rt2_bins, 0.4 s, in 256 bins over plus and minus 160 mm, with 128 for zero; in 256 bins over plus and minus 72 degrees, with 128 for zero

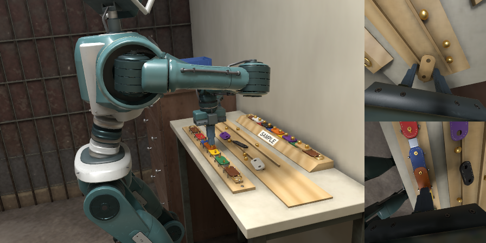R 319 37 852, 1 -1 -100, 100 0 1, 0. L 477 434 825, 26 1 -97, -65 74 -17, 42. Base. Camera -9 -1038 1283, 20 94 -29, 97 -23 -9

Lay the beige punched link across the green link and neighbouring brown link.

0 134 111 138 128 128 120 134 127 127 138 128 128 128 255 128 128 128
